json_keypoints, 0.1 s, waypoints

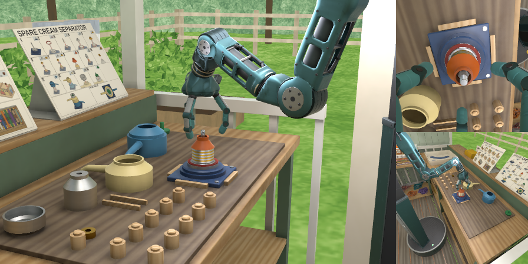R 341 -318 149, -1 0 -100, -35 94 1, 93, tips 0 -55 153, 48 27 153, -47 27 153. Base. Camera 546 991 491, -14 -96 -26, -99 15 0
{"arm": {"points": [342.2, -318.2, 269.4, 360.3, -370.9, 149.0, 320.9, -264.8, 149.8], "thumb": [0.0, -55.0, 152.7], "index": [47.5, 27.4, 152.9], "middle": [-47.5, 27.4, 153.0]}, "base": [0.0, 0.0, 0.000]}

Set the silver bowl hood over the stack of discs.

{"arm": {"points": [398.6, -289.0, 293.4, 425.6, -341.3, 174.4, 371.1, -241.7, 172.4], "thumb": [0.0, -55.7, 152.7], "index": [47.5, 28.0, 152.9], "middle": [-47.1, 27.4, 152.9]}}
